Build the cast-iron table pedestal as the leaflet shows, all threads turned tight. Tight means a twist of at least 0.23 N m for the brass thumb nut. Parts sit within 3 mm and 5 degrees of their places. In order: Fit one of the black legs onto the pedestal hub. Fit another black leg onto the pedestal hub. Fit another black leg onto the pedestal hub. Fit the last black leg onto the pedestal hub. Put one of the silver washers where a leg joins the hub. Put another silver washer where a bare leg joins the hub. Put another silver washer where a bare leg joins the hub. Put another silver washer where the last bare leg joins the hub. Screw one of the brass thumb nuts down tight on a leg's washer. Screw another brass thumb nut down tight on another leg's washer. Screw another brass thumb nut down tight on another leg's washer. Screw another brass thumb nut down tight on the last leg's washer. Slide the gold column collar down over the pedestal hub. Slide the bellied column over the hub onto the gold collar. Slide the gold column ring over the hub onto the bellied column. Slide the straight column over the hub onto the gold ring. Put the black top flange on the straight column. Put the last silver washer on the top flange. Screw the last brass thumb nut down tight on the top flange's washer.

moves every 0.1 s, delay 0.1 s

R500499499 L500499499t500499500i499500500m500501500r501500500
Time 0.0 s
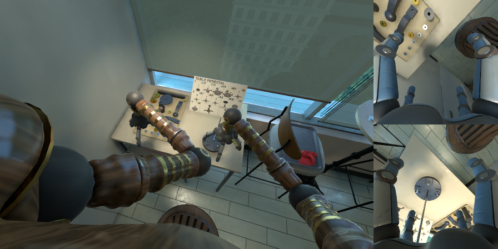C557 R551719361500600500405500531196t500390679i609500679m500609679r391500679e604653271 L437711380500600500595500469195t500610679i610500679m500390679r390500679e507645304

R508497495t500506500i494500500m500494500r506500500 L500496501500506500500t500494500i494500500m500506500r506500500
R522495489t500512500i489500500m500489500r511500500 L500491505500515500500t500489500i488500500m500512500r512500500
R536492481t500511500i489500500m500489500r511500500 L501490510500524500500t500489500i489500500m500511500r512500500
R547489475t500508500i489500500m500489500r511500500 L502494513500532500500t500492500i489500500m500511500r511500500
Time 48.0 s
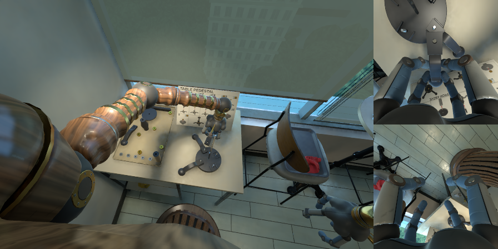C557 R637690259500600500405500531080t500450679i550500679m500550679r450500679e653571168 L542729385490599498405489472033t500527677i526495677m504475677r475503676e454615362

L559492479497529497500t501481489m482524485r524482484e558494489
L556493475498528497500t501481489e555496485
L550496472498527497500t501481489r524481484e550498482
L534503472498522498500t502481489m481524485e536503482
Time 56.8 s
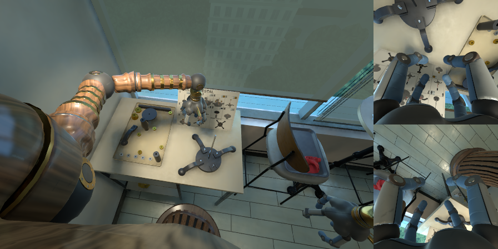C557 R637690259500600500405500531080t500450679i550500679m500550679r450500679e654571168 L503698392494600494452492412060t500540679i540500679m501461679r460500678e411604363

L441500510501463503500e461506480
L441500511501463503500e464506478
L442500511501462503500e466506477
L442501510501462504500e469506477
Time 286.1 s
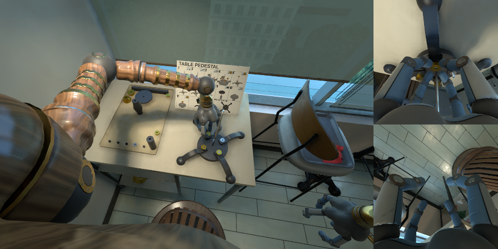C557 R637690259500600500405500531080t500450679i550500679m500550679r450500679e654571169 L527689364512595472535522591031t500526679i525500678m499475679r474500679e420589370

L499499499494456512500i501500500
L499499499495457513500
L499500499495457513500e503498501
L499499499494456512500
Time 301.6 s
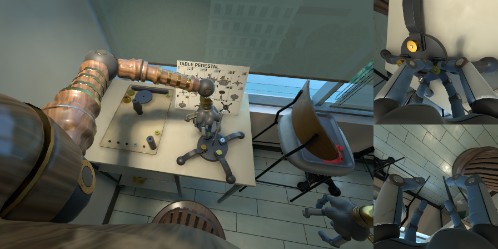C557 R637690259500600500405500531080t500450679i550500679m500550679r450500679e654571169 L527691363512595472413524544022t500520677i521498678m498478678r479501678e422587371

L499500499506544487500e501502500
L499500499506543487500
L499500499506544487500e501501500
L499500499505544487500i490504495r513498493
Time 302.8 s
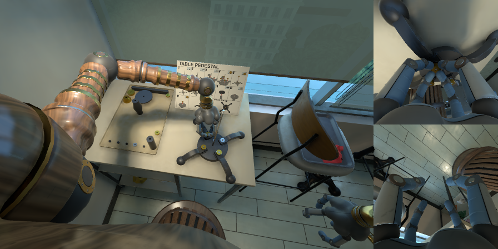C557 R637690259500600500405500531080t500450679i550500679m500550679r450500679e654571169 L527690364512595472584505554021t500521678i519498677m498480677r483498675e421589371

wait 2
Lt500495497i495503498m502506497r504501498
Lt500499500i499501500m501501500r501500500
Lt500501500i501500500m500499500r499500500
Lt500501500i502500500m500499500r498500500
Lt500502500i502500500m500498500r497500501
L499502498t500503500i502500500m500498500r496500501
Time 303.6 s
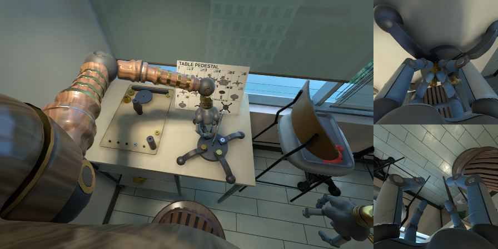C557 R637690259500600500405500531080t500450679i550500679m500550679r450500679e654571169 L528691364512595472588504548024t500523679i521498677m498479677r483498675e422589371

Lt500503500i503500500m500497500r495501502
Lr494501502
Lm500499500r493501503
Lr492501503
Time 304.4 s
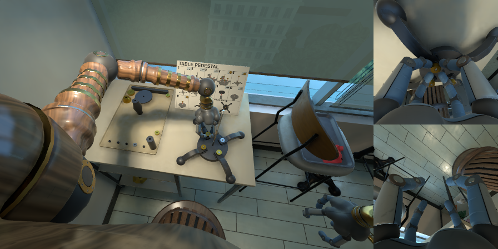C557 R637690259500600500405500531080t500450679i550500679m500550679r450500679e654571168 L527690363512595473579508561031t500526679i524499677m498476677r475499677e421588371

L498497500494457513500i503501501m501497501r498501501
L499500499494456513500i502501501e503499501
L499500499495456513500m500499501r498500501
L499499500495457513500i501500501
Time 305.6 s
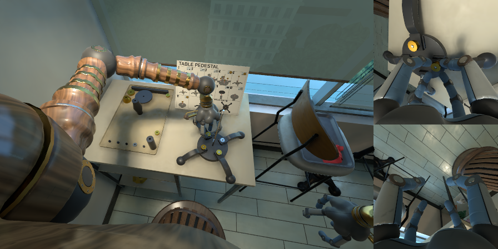C557 R637690259500600500405500531080t500450679i550500679m500550679r450500679e654571168 L527688364512595473408521532036t500528679i528500679m500472679r472500678e421584372

L499499500495456513500e503498501
L499499499495456512500e502498501
L499501499494457512500
L499505498494457512500e505500501
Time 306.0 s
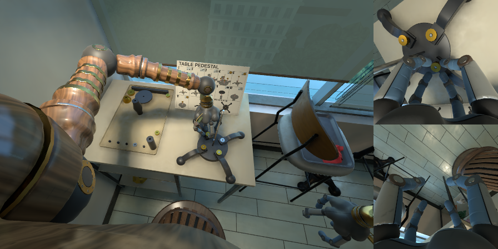C557 R637690259500600500405500531080t500450679i550500679m500550679r450500679e654571168 L527689364512596473406502466036t500528679i528500679m500472679r472500678e422583372

L499505497496465510500
L499502498498482505500
hold
hold
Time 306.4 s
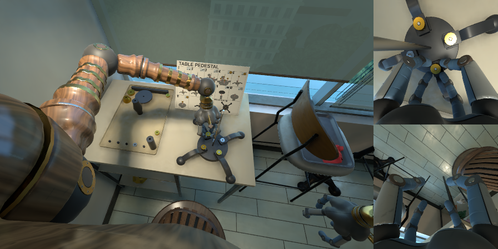C557 R637690259500600500405500531080t500450679i550500679m500550679r450500679e654571168 L527690363512595473434487426036t500528679i528500679m500472679r472500678e423583372

hold
hold
L499501499t500496500i495500500m500505500r504500500
L499503499
Lt500496501i494500500m500506500r504500501
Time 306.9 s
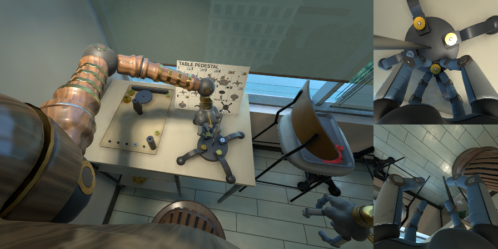C557 R637690259500600500405500531080t500450679i550500679m500550679r450500679e654571168 L527691363512595472434487426034t500527679i527500679m500473679r473500679e423583372

L499500500501503499500t500496500i494500499m500506499r504500500
L499500500503518494500t500495500i499500500m500501500r505500500
L498500499504535490500t500498499i496500499m500503499r503500499e502502500
L498500499505543488500t500495497i491501496m501508496r507500496
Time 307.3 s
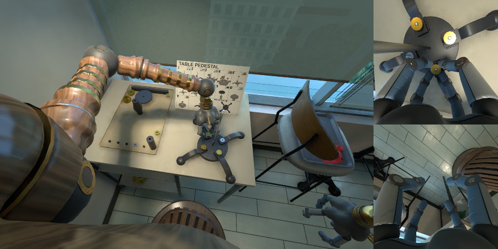C557 R637690259500600500405500531080t500450679i550500679m500550679r450500679e654571169 L528691363512595473425491434026t500523680i523500680m499478680r477500680e423584372

L500499500506544487500t500493496i486501493m501514493r511499494e502502500
L499499500506544487500t500492496i485501492m502515492r512499493
L499499500506544487500t500493496e500504499
L499499500506543487500r511498494
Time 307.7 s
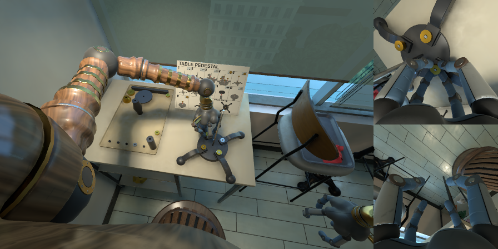C557 R637690259500600500405500531080t500450679i550500679m500550679r450500679e654571168 L527691363512595472401511495022t500520678i521499679m499479679r479501678e423585372

L499499500506543487500t500494497e501501500
L499499500506544487500i487502493
L499499499506544487500
L499499499505544487500t500495498m503516491r511498494e500504499
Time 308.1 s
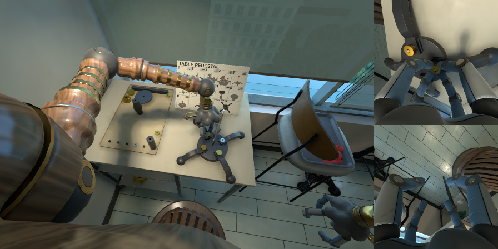C557 R637690259500600500405500531080t500450679i550500679m500550679r450500679e654571169 L527691363512595473423526558022t500520677i521499678m499478680r479500678e422586372

L499499499505544487500
L499500499505544487500e501501500
L499500499506544486500
L499500499506544486500i489503495r512497494e499503499
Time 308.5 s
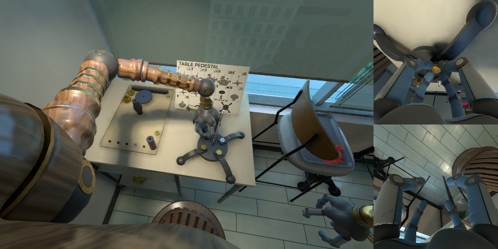C557 R637690259500600500405500531080t500450679i550500679m500550679r450500679e654571169 L527691363511595472482529594022t500520678i520499677m499479679r479500678e422587371

L499500499505543487500
L499501499505543487500e502502500
L499501500506544487500
L499502499506544487500t500492496i491502496m502513493r510499495
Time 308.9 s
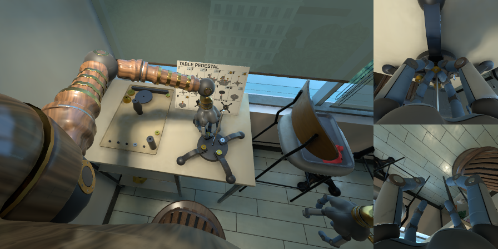C557 R637690259500600500405500531080t500450679i550500679m500550679r450500679e654571169 L527691363512595472549519585021t500521678i519500677m499480678r479498678e422587371

L500502499505538488500i491501496m503513493r508500496e500504499
L500502499503522493500
Lr507501496
Lr506501497
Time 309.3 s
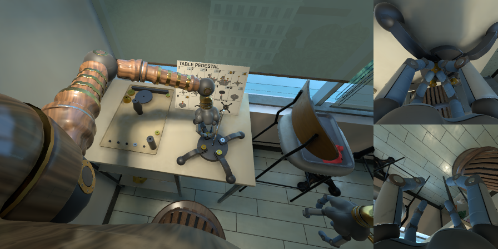C557 R637690259500600500405500531080t500450679i550500679m500550679r450500679e654571169 L528691364512595473587503549021t500521678i519500677m499480678r482498677e422588371

hold
Lt500495497i494500498m502508496r503501499
Lt500499499i499500499m501502499r501500500
Lt500501500i501500500m500499500r499500500
Lt500501500i501500500m500499500r498500500
Lt500502500i502500500m500499499r497501500
Lt500503500i502500500m500498500r496501501
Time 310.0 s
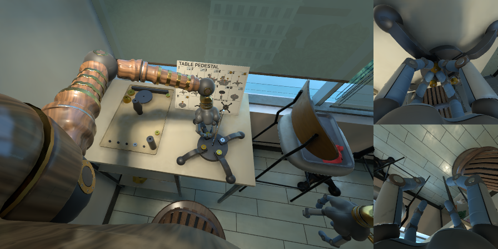C557 R637690259500600500405500531080t500450679i550500679m500550679r450500679e654571169 L528691364512595473588503548025t500523679i521500677m499478678r482497675e422588371

Lt500503500i503501500m500498500r494501502
Lm500498500r494501502
L498499499499494502500r495501502
L498494501497477507500t500501500i501500500m500499500r498501501
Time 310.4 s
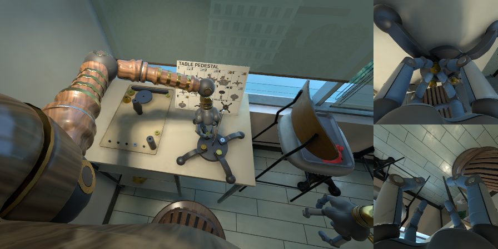C557 R637690259500600500405500531080t500450679i550500679m500550679r450500679e654571169 L528691363512595473587503548030t500526679i523501677m499476678r478498676e422588371

L498491501496462511500i502499501m501498500r499501501e500492502
L498493500495457512500r498501501e501493502
L498497500494457512500i502500501m501498500r498501501e501497501
L498500500494456512500i502500501m500499501r498501501
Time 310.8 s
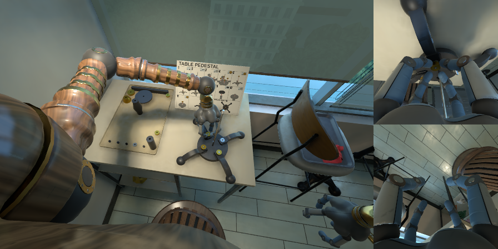C557 R637690259500600500405500531080t500450679i550500679m500550679r450500679e654571168 L527688364512596473554517583033t500527678i525500678m500474678r475499678e421586371

L499500499494456513500e503498501
L499499499494456513500
L499499500495457513500
L499500499495457512500e503498501
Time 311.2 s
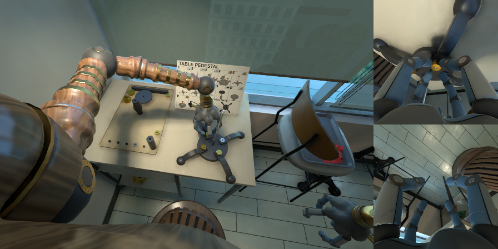C557 R637690259500600500405500531080t500450679i550500679m500550679r450500679e654571168 L527689364512595472486529595034t500527678i527500679m500473679r474500678e421585371

L499500499495456512500
L499499499494456512500e503497501
L499499499494456513500
L499499500494457513500e503498501
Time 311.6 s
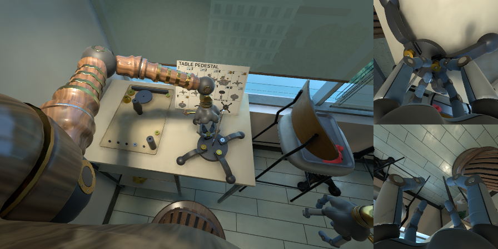C557 R637690259500600500405500531080t500450679i550500679m500550679r450500679e654571168 L527689364512595472426527561034t500527679i527500679m500473679r474500678e422584372

L499499499495457512500
L498499499495456512500e502497501
L498500499494456512500
L499500500494456512500e505496502
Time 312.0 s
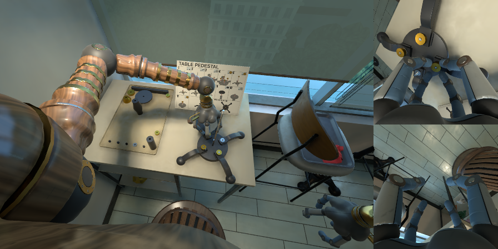C557 R637690259500600500405500531080t500450679i550500679m500550679r450500679e654571168 L527689364512595473401512499034t500527679i527500679m500473679r474500678e422582372

L499502499494456513500
L500504498494457513500
L500505498496465510500e503502500
L499502498498482505500e504498501
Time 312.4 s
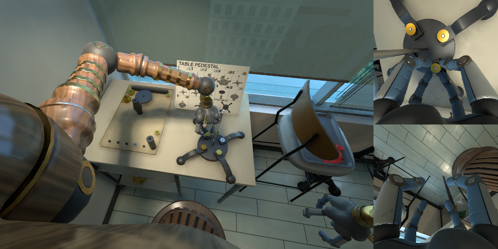C557 R637690259500600500405500531080t500450679i550500679m500550679r450500679e654570168 L527690363512595472423491437034t500527678i527500679m500473679r474500678e423582373

hold
hold
hold
L498501500t500496500i495500500m500505500r504500500
L498503500501503498500
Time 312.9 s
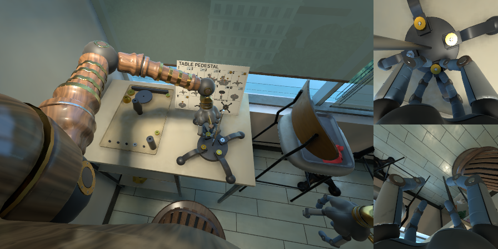C557 R637690259500600500405500531080t500450679i550500679m500550679r450500679e654571168 L528690363512595472434487426034t500527678i527500679m500473679r474500678e424581373

L499502499503519494500t500496500i495500500m500506500r504500500
L499500499505536490500t500501500i499500500m500506500r504500500e500505499
L499500500505543488500t500499500i498500499m500502499r501500500e500504499
L499500499505543487500t500496498i493500496m500506496r505500497
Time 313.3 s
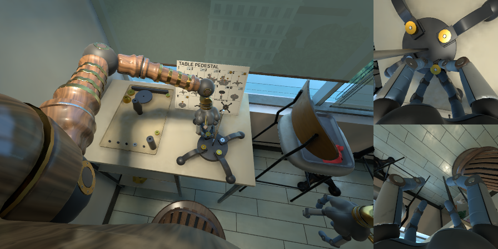C557 R637690259500600500405500531080t500450679i550500679m500550679r450500679e654571168 L527691363512595473415496447026t500523679i523500679m500478680r477500679e423583372

L498499499506543487500t500492497i488501494m501510494r509500495e499504499
L498499499506544487500t500491496i486501493m501513493r512500493
L499499499506544488500e502502500
L499499500506544488500t500494497i488502494m502514493
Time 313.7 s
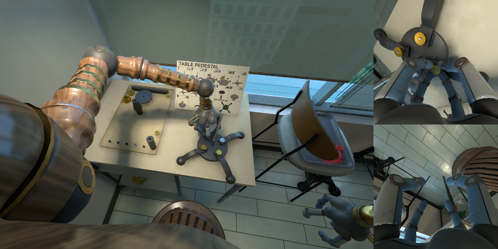C557 R637690259500600500405500531080t500450679i550500679m500550679r450500679e654571168 L527692363513595472402516511022t500521678i521498678m499479679r479500678e422585372

L499499500506544487500i488503494m502514492r511499494e501501500
L498499500506544486500
L498500499506544487500r511498495e499503499
L499500499506543487500
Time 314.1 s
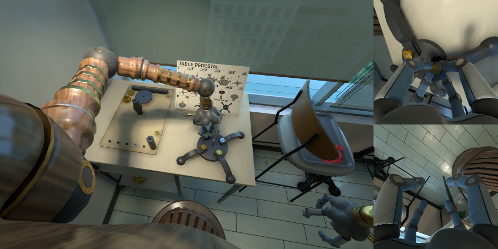C557 R637690259500600500405500531080t500450679i550500679m500550679r450500679e654571169 L527691363512595472435529571022t500521678i521498678m498479679r479500677e422585372

L499500500506544487500e501502500
L499500499506544487500
L499500499506544487500t500494497i490504496m503513493r512497493e500504499
L499500500505544487500e500503499
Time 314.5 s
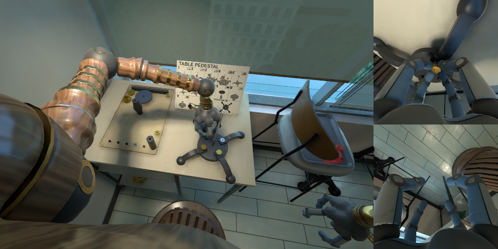C557 R637690259500600500405500531080t500450679i550500679m500550679r450500679e654571169 L527691363512595473499527596022t500521678i520498677m498480678r478500678e422586372

L499501500505543487500
L499501499506543487500i492503496m502512494r511499494e501502500
L499502499506544487500i493502497m502510495r507501497
L500502499505539488500i494501497r504502498e502502500
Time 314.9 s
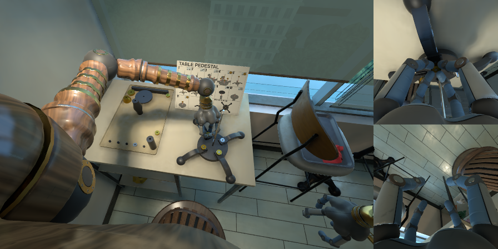C557 R637690259500600500405500531080t500450679i550500679m500550679r450500679e654571169 L527691364512595473564514576020t500521678i519500677m499481677r482497676e422587371

L500502499503521493500t500492496i493500497m503510495r505501498
L500502498501506498500
hold
hold
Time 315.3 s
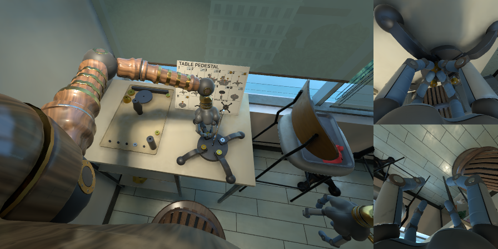C557 R637690259500600500405500531080t500450679i550500679m500550679r450500679e654571169 L527691364512595472587503548021t500522678i518500677m498481677r482498676e422586371

Lt500494497i496500498m503506497r504501498
Lt500499499i499500499m501502499r501500499
Lt500501500i501500500m500499500r499500500
Lt500501500i501500500m500499500r498500500
L500502498t500502500i502500500m500498500r497500500
Lt500503500i503500500m501498500r496500501
Lt500503500i504500500m501497500r495500501
